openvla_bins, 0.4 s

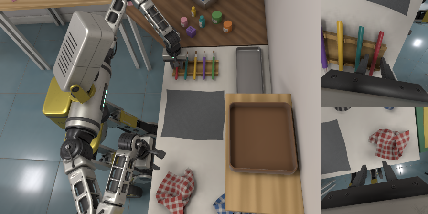R -13 208 1108, 42 44 80, -10 89 -44, 45. L 85 -205 1454, 17 45 88, -98 -2 20, 33. Base. Camera 1222, -17 -45 -88

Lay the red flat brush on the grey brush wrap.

128 128 128 128 128 128 104 128 128 128 128 128 128 63 128 128 128
